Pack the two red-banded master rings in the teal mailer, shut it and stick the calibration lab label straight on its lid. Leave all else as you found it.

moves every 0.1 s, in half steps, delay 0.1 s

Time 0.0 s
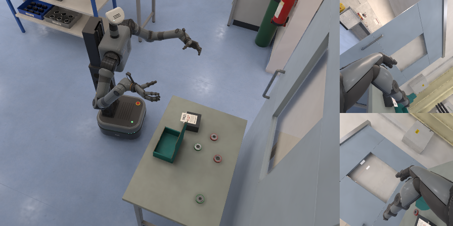C557 R495829511598488517516491402096t517487622i529606624m506607625r482607621e391908537 L559857632471484405404512527096t517513622i529394624m506393625r482393621e476905722

hold
R500496500 L500496500
R500490500e500490500 L500488500e500490500
R500480500e500478502 L500478500e500478500
R500470502e498468502 L500470500e498468500
R500460502e500462500 L500462502e500462500
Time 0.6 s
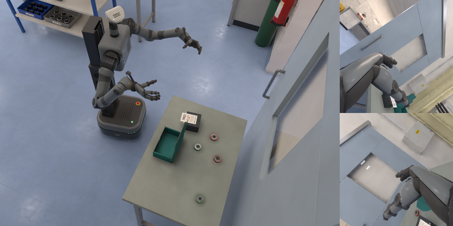C557 R495825511598488517516491402096t517487622i529606624m506607625r482607621e391906536 L559854632471484405404512527096t517513622i529394624m506393625r482393621e476903722

R500452500e503456494 L500452502e502456500
R500448500e505454493 L500448500e504454503
R498454500e503458496 L498454500e502456502
R498460500e500460500 L498460500e500460500
R500462500e500460500 L500462500e500462500
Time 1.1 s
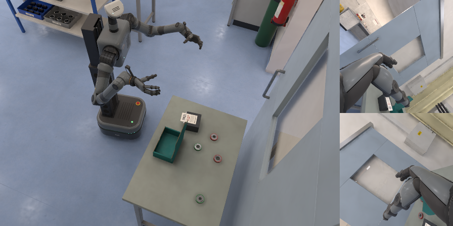C557 R495812511598489517516491402096t517487622i529606624m506607625r482607621e392894535 L559841632471484405404512527096t517513622i529394624m506393625r482393621e476891722

R500462500e500462502 L500462500e500462498
R500460500e500460502 L500462500e500460500
R500458500e500458500 L500458500e500458500
R500458500e500458500 L500456500e500458500
R500458500e500458500 L500456500e500458500
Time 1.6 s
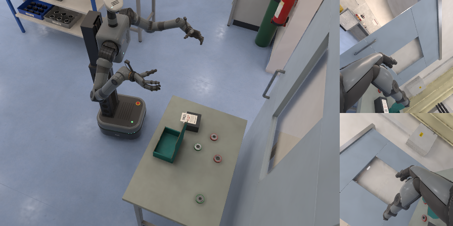C557 R495801511598489517516491402096t517487622i529606624m506607625r482607621e392883535 L559830632472484405404512527096t517513622i529394624m506393625r482393621e476880722

R500458500e500458500 L500458500e500458500
R500462500e498460502 L500462500e498460500
R500462500e500462502 L500462500e498462500
R500458500e502460498 L500460500e500460500
R500458500e500460500 L500460502e500460500
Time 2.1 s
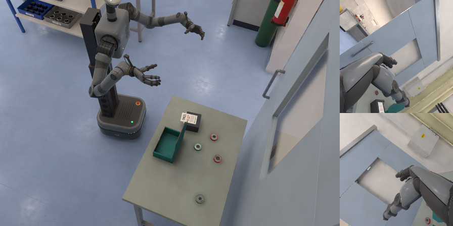C557 R495790511598489517516491402096t517487622i529606624m506607625r482607621e392871535 L559819632472484405404512527096t517513622i529394624m506393625r482393621e476868722

R500460500e498460502 L500460502e498460500
R498460502e498460502 L500460500e500460500
R498460502e500460500 L498458500e500460500
R500462500e500462502 L498460500e500460500
R500466500e497464506 L500468500e496462499
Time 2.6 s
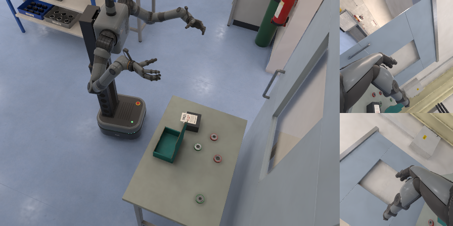C557 R495778511598489517516491402096t517487622i529606624m506607625r482607621e392860535 L559807632471484405404512527096t517513622i529394624m506393625r482393621e476857722

R500476500e494470509 L500478500e496470497
R500488500e495484507 L500488500e498484498
hold
hold
hold
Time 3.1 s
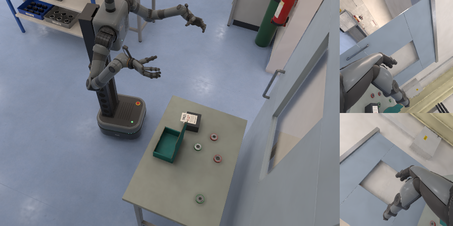C557 R494774511598489517516491402096t517487622i529606624m506607625r482607621e391854537 L559803632471484406404512527096t517513622i529394624m506393625r482393621e475851722

R500496502500498498500
R501492506505496495500
R500486512510492492500e501496496
R500478520515486487500e495492493
R497472526520480480500e495492493
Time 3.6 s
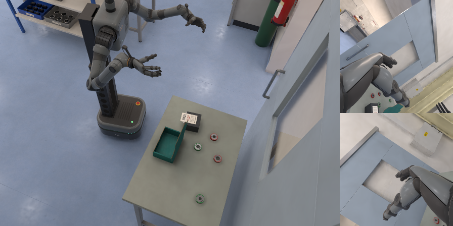C557 R495772513596483521521495402096t517487622i529606624m506607625r482607621e391854537 L559803632471484405404512527096t517513622i529394624m506393625r482393621e475851722

R496466530527476477500e497494493
R492458531534470474500e500492492 L500498500
R487452534539466469500e498490491
R483448533547460466500e496490489
R478442530554454464500e496488487
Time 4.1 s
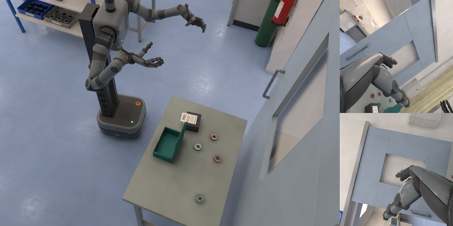C557 R492760523579451536548515414096t517487622i529606623m506607625r482607621e391852534 L559803632471484405404512527096t517513622i529394624m506393625r482393621e475851722

R473440525560450463500e496486487
R468440516568444464500e496486487
R464438505574440464500e496484487
R460440494581436463500e496484487
R461444480587430464500e499482485
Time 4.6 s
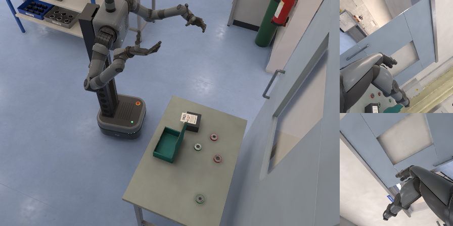C557 R481740526533407515593530478096t517487622i529606623m506607625r482607621e389846530 L559803632471484405404512527096t517513622i529394624m506393625r482393621e476851722

R466452467590426467500e499482484
R472460454594424467500e501482484
R479470441600422467500e501480486
R488480435605420465500e501480486
R500488437605418465500e503476482
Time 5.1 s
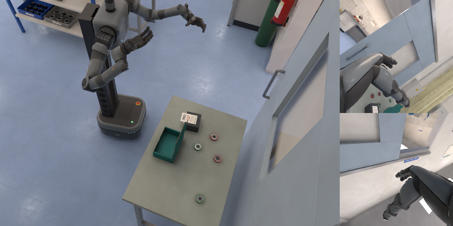C557 R473730512518415451585488552096t517487622i529606623m506607625r482607621e389842526 L559803632471484405404512527096t517513622i529394624m506393625r482393621e476851722

R515488456600416467500e511470476
R532484484594418469500e518462471
R547486507588420477500e522456470
R559494522587424482500e524452470
R566508527587430491500e526452472
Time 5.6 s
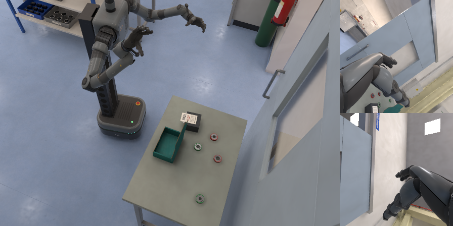C557 R482728505558470424524417551096t517487622i529606623m506607625r482607621e392832519 L559803632472484405404512527096t517513622i529394624m506393625r482393621e475851722

R571520532588438497500e523450474
R572530537587444503500e521448478
R571542542586452509500e520448481
R566552548582462516500e515446485
R559560552577470521500e517450487
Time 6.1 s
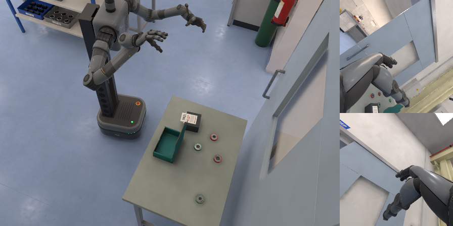C557 R505740517591528469519406472096t517487622i529606623m506607625r482607621e399816512 L559803632472484405404512527096t517513622i529394624m506393625r482393621e476851722

R550566555573478524500e516452489
R539570552568486528500e510450492
R529572549564492529500
R520572545555498529500
R510572541549504532500
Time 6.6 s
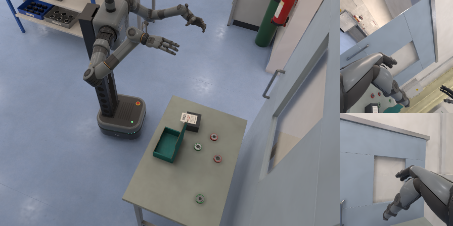C557 R515759531583556506543443430096t517487622i529606623m506607625r482607621e402806510 L559803632472484405404512527096t517513622i529394624m506393625r482393621e476851722

R503568537541508532500
R496560532535510529500e502460500
R491554525530510526500
R488548520524510523500
R489540516519510520500
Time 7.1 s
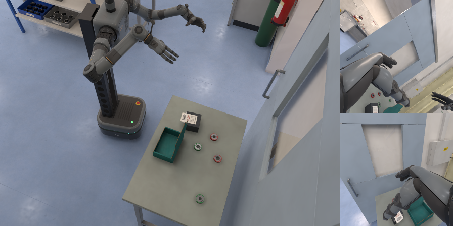C557 R515777540567571523546484413096t517487622i529606623m506607625r482607621e404796510 L559803632471484405404512527096t517513622i529394624m506393625r482393621e475851722

R489532512513508517500
R492524511509506514500
R493516507506506509500
R495506503503504505500
hold
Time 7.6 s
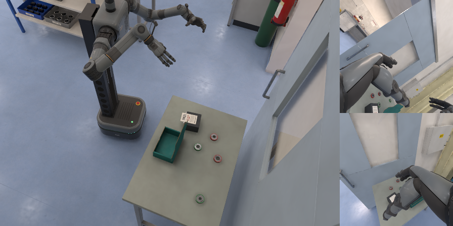C557 R512785543559576526541500409096t517487622i529606623m506607625r482607621e404792510 L559803632471484405404512527096t517513622i529394624m506393625r482393621e475851722

R500500500
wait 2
B500500499
B500500495
B500500488
B500500479
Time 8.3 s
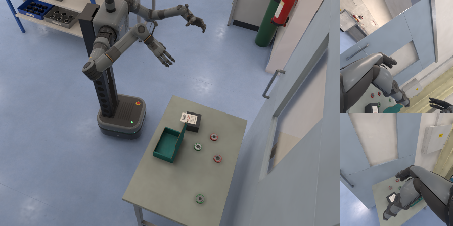C557 R511785542559577525539500408096t517487622i529606623m506607625r482607621e403792510 L559803630470484406405512528096t517513622i529394624m506393625r482393621e477851721

R496500497 B500500470
R497500495 L499498496 B500500463
B500500457
L498500498 B500500451
B500500445
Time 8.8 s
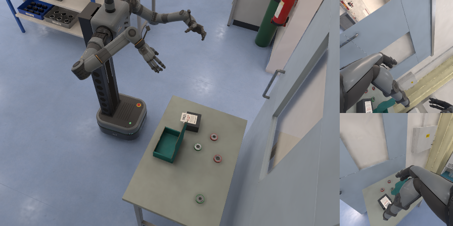C557 R497785528562577518527500404096t517487622i529606623m506607625r482607621e389792511 L557803610458484410409512540096t517513622i529394624m506393625r482393621e485851712

L498500500 B500500440
R498500500 B500500435
R496500499 B500500430
L498498498 B500500426
B500500423
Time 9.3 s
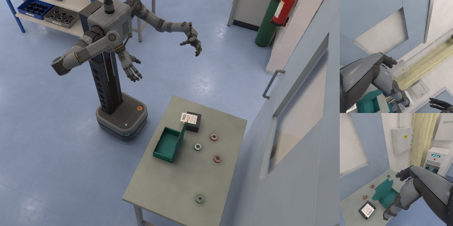C557 R467785509564577502503500400096t517487622i529606623m506607625r482607621e359792518 L545803574438484423422512561096t517513622i529394624m506393625r482393621e500851691

B500500420
B500500418
B500500417
B500500417
B500500418
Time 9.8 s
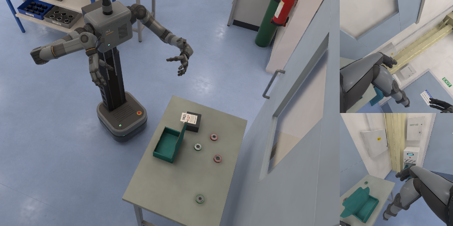C557 R424785496562577482473500404096t517487622i529606623m506607625r482607621e324793537 L518803534417484446444512582096t517513622i529394624m506393625r482393621e511851660

B500500419
L500500502 B500500421
B500500424
B500500427
B500500431
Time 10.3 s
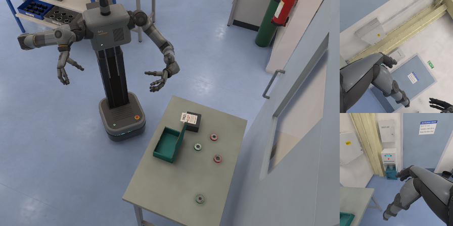C557 R380785496554577465445500416096t517487622i529606623m506607625r482607621e297793566 L481803504405484473471512595096t517513622i529394624m506393625r482393621e511851626

B500500436
B500500442
B500500448
L504500501 B500500454
B500500461
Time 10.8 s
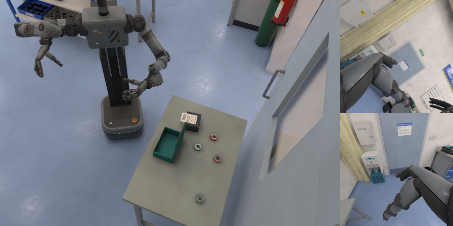C557 R347785506544576453427500431096t517487622i529606623m506607625r482607621e282793594 L448803491401484495494512599096t517513622i529394624m506393625r482393621e505851601

R502500498 B500500468
B500500475
L502500500 B500500483
R504498501 L504500501 B500500491
B501500497
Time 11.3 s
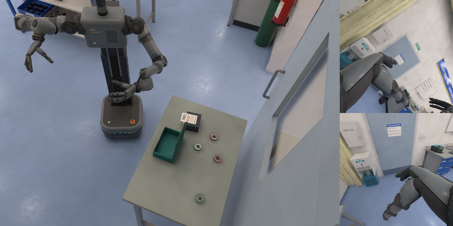C557 R334785512539576449421500439096t517487622i529606623m506607625r482607621e278792608 L432803487401484505504512599096t517513622i529394623m506393625r482393621e500851590

L504500501 B506500501
B515500503
B524500506
B533500508
R501506486 B540500509
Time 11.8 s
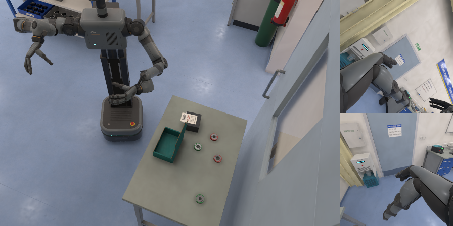C557 R336784505540576449421500438096t517487622i529606623m506607625r482607621e278792602 L434802481401484505503512599096t517513622i529394624m506393625r482393621e500851584

B547500510
B552501511
B557501512
B562501511
B565501510
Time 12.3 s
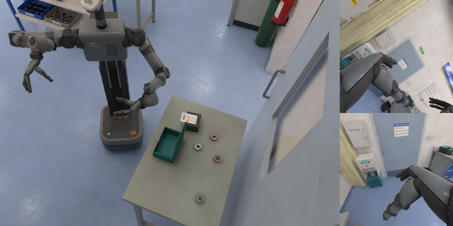C557 R344785473542576451424500435096t517487622i529606623m506607625r482607621e281792570 L443803453401484501499512599096t517513622i529394624m506393625r482393621e504851561

B566501512
B566501512
B566501512
B564501511
B561501511
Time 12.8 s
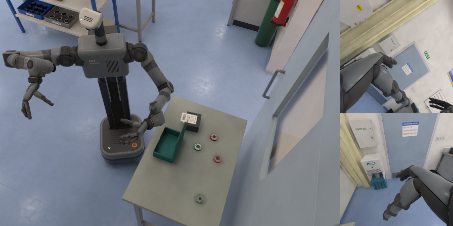C557 R354785433544577453427500432096t517487622i529606623m506607625r482607621e288792528 L455803418401484496494512599096t517513622i529394624m506393625r482393621e511851530

B557500510
B551500509
B545500509
B538500509
B531500507
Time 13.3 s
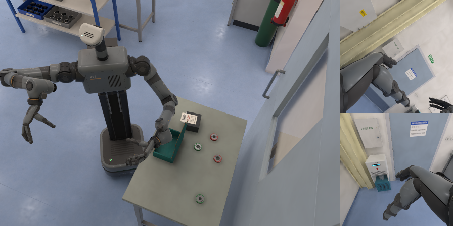C557 R364785402546577455430500429096t517487622i529606623m506607625r482607621e294792494 L465803390402484492490511599096t517513622i529394623m506393625r482393621e517851503

B523500505
B514500503
hold
hold
hold
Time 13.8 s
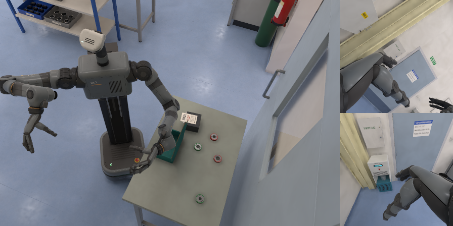C557 R368785393546577456431500428096t517487622i529606623m506607625r482607621e297792481 L468803382402484491489511599096t517513622i529394623m506393625r482393621e520851494

hold
hold
hold
hold
hold
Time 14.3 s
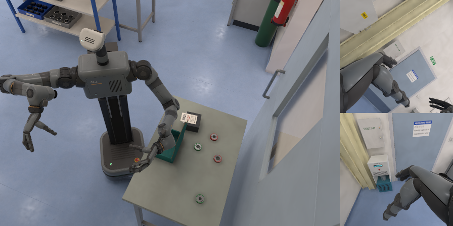C557 R367785393546577455430500428096t517487622i529606623m506607625r482607621e297792481 L468803383402484491489511599096t517513622i529394623m506393625r482393621e519851495

hold
hold
hold
Lm500507500r500502500
Lm500533495r502520501
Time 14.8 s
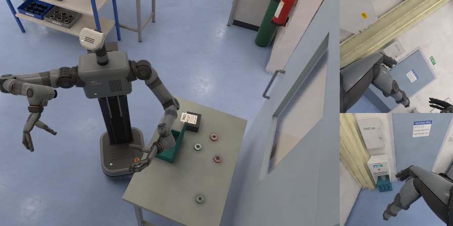C557 R367785394546577455430500428096t517487622i529606623m506607625r482607621e297792481 L468803383402484491489512599096t517513622i529394623m506393625r482393621e519851495

Lm500556474r504551488
Li500501500m500553458r505563459
Lm500531460r503546449
Lm500510476
hold
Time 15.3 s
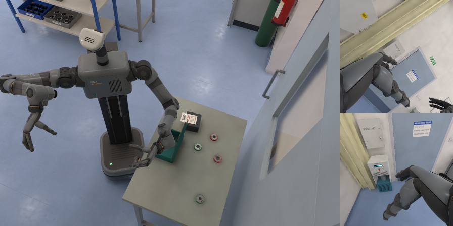C557 R367785394546577455430500428096t517487622i529606623m506607625r482607621e297792481 L468803384402484491489512599071t517513622i529395624m506455583r487460579e519851495

Lm500501494r500500494
Lm500500496r500499496
Rm500493500r500499500
Rm500467495r502480501
Ri500499500m500444474r504448488 Lr500500499
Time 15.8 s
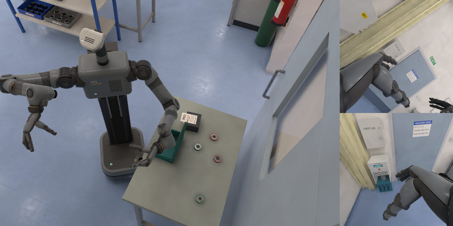C557 R367785394546577455430500428096t517487622i529606623m506603625r482606621e297792481 L468803383402484491489512599071t517513622i529395624m506456575r487460567e519851495

Rm500447458r505437459
Rm500469460r503455448
Rm500490476r501483458
Rm500497491
Rm500499494r500500494
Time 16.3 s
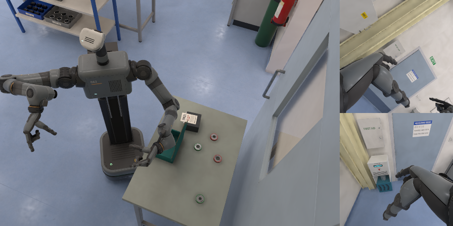C557 R367785394546577455430500428071t517487622i529605624m506544580r487540570e297792481 L468803383402484491489512599071t517513622i529395624m506456575r487460567e519851495

Rt500502501i499492502m500500496r500500498 L502502500t500497501i499508502
Rt500505501i499490501 L509506504502498498500t500492502i499510502
Ri499491501 L520514510505496497500t500488502i499509501
Rt500504501i500495500 L537526519505492495500t500490501i500505500
Rt500507501i500495500 L551538528508488491500t500495500i500503500
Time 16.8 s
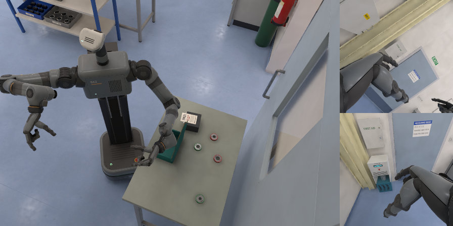C557 R367785394546577455430500428061t517492623i528595625m506544575r487540567e297792481 L471805385402486488487510599056t517504624i528405625m506456575r487460567e521851497

Rt500507501i500494500 L564548535513486488500t500497500i500503500
L574556537514486489500t500498500i500505500
Rt500504500i500495500 L576558539514484489500t500488501i499514500m500500497r500500498
Rt500503500i500494500 L576558539515484487500t500497500i500503500m500500499r500499500
Rt500503499 L576558537515484487500t500501500i501497500m500500501r500500501
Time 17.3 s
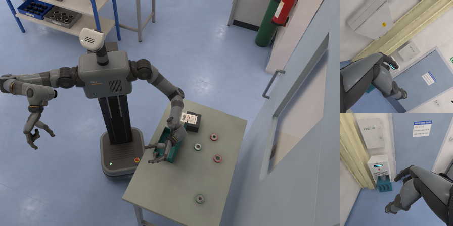C557 R367785394546577455431500428049t517500624i527588625m506544575r487540567e297792481 L491820394404499473473500596043t517495624i527415625m506456574r487460566e527850515

Rt500503500i500495500 L576558537513484488500m500500502r500500501
Rt499504500i499495500 L576558537513484486500t500504499
Rt499505500i499495500 L576558537515484487500
Ri500495500 L576558537515484487500e510478555
Rt500503500i499495500 L576558537515482487500
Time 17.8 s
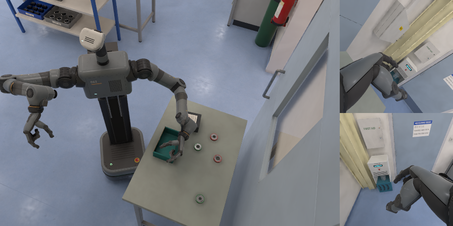C557 R367785394546577455431500428040t517505624i527580625m506544575r487540567e297792481 L512837404410515459457491590050t517499623i528409625m506456575r487460567e530847532

Rt500503500i499495500 L576558537514482489500
Rt500503500i499495500 L574558537514484489500
Rt500503500i499495500 L576558537515484487500
Rt500504500i499495500 L576558537515484487500
Rt500504500i499495500 L576558537515482487500
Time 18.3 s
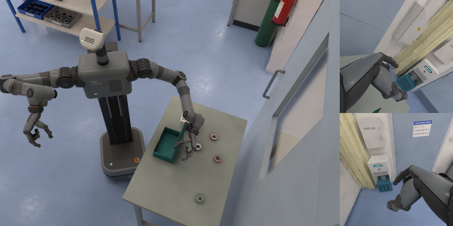C557 R367785394546577455431500428032t517510624i526572625m506544575r487540567e297792481 L534854414421532448442486580050t517499623i528409625m506456575r487460567e531842544

Rt500505500i499495500 L574558537515482487500
Rt500505500i499495500 L575558535515484487500
Rt500505500i499495500 L575556535514484489500
Rt500505500i499495500 L574558537514482489500
Rt500505500i499495500 L576560537515482487500e504488509
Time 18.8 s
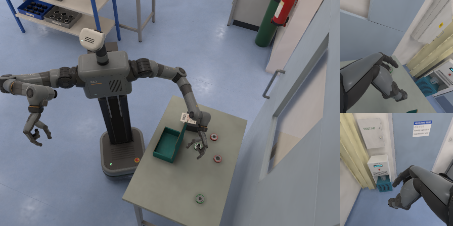C557 R367785394546577455430500428020t517517624i525564625m506544575r487540567e297792481 L558873425436550442427483566050t517499623i528409625m506456575r487460567e531839550

Rt500505500i499495500 L575558535515482487500
Rt500505500i499495500 L575558535515482487500
Rt500506500i499494500 L575558535515482487500
Rt500506500i499494500 L575558535515482487500
Rt500506500i499494500 L575558535515482487500
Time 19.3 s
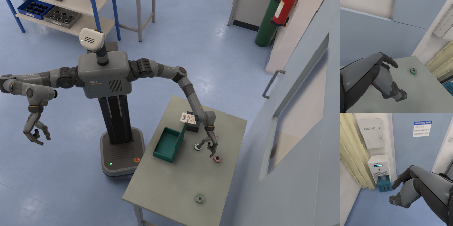C557 R367785394546577455431500428010t517524624i524557625m506544575r487540567e297792481 L578888433451564440416485552050t517499623i528409625m506456575r487460567e532838550

Rt500506500i499494500 L575560535515484487500
Rt500506500 L576560537515482487500
Rt500506500 L573558535513482486500
Rt500506500 L566550529513484488500
Rt500506500 L554542525512486490500
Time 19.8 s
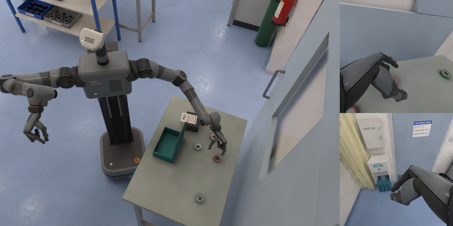C557 R367785394546577455431500428000t517532624i524549624m506544575r487540567e297792481 L599905443469577443407489536050t517499623i528409625m506456575r487460567e532841544

Rt500506500 L539532518507490493500
Rt500506500 L524520513505494495500
Rt500507500 L511508506
Rt501505498i500498499m500500499r500500499
Rt501503499i500499500m500500498r500500498
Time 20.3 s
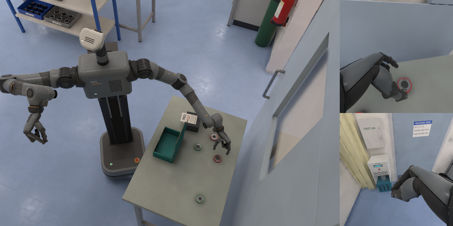C557 R367785394546577455430500428000t516539625i524550625m506544575r487540567e297792481 L607911447476581446405492530050t517499623i528409625m506456575r487460567e532843539

Rt500501499i500499500m500500499r500500499
Rt501504499i500499500
Ri500498499
Rt501505499m500500499r500500499
Rt501504499m500500498 L500500500
